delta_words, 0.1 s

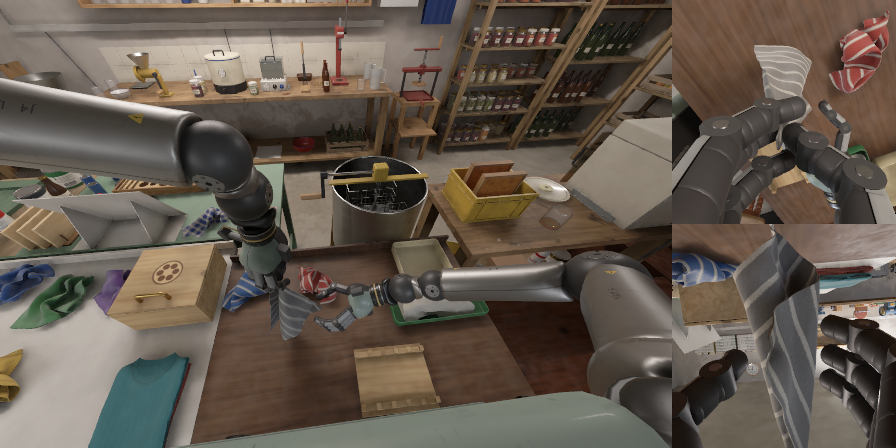R -39 627 262, -94 32 -11, 11 0 -99, 54, tips 0 -36 145, 23 35 146, 0 35 146, -23 34 147. L -130 437 251, 0 100 -1, 41 1 91, 0, tips 0 8 145, 23 5 144, 0 -10 149, -23 4 144. Base. Camera 778, 0 73 69, 100 0 0

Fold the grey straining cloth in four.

R left 7 down 1 near 1 tipaway 0 open 1t500500500m500500500r500500500 L right 0 open 1t500488494i500500500m500513495r500500500 B500500500
